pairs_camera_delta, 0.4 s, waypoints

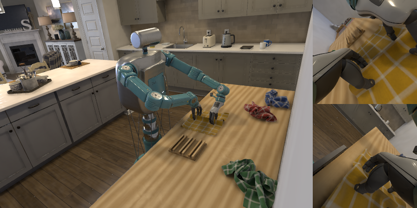R 297 91 1470, 11 90 43, 58 -41 70, 53, tips 15 12 124, 21 80 125, 4 79 125. L 403 116 1391, 9 90 44, 61 -39 69, 48, tips 15 -14 124, 21 -76 125, 4 -80 125. Base. Camera 1616, -11 -90 -43

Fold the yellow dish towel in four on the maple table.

R: position x=+0 y=+3 z=+1 rotation rx=-0.1 ry=-0.1 rz=+0.2 grip=-23 thumb thumb_x=+0 thumb_y=+6 thumb_z=+0 index index_x=+0 index_y=-7 index_z=+0 middle middle_x=+0 middle_y=-6 middle_z=+0 | L: position x=+1 y=+2 z=+2 rotation rx=+0.2 ry=+0.0 rz=+0.0 grip=-12 thumb thumb_x=+0 thumb_y=-5 thumb_z=+0 index index_x=+0 index_y=+7 index_z=+0 middle middle_x=+0 middle_y=+6 middle_z=+0 | base forward=+0 left=+0 turn_left=+0.0
